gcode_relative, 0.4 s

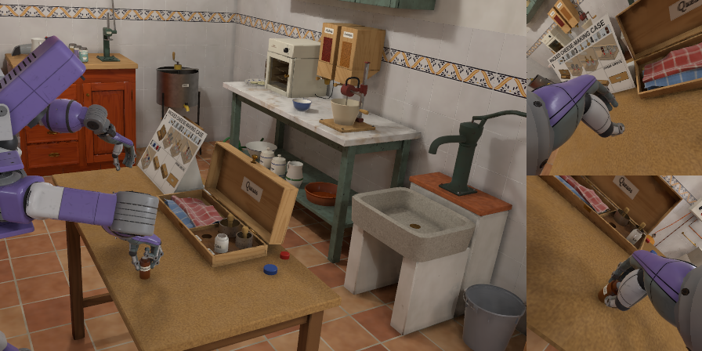R 431 -98 44, 0 0 -100, 99 15 0, 24, tips 15 26 124, 23 65 125, 6 65 126, -10 42 56. L 515 393 173, 0 0 -100, -92 -40 0, 36, tips 15 -21 124, 21 -72 126, 4 -72 126, -12 -73 121. Base. Camera -17 -1446 877, 49 80 -35, 86 -50 8

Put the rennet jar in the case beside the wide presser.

T1 G91 G1 X4.3 Y3.7 Z33.1 A0.0 B0.0 C0.0 S9.0
T2 G91 G1 X0.0 Y0.0 Z0.0 A0.0 B0.0 C0.0 S35.7
